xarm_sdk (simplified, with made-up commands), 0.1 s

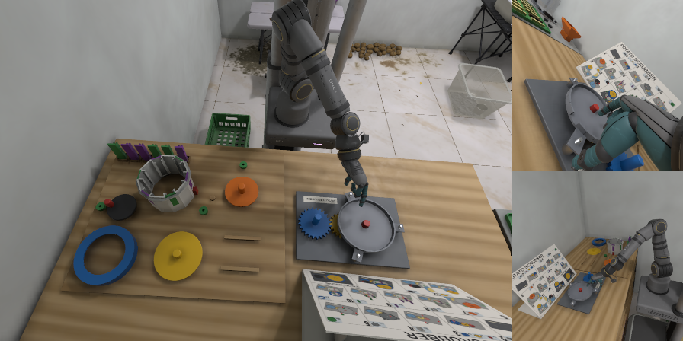R 448 188 915, 21 7 -98, 91 34 22, 51, tips 13 -3 104, 12 84 105, 5 37 63. Base. Camera 830 -87 1621, -53 -4 -85, -8 100 0
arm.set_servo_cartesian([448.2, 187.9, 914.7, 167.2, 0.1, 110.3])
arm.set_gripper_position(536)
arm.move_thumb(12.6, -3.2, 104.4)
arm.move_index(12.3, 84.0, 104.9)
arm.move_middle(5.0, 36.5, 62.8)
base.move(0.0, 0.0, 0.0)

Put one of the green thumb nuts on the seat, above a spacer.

arm.set_servo_cartesian([458.1, 157.8, 950.4, 168.3, 0.4, 114.8])
arm.set_gripper_position(375)
arm.move_thumb(12.6, 8.8, 104.4)
arm.move_index(12.3, 72.0, 105.0)
arm.move_middle(5.0, 36.3, 63.3)
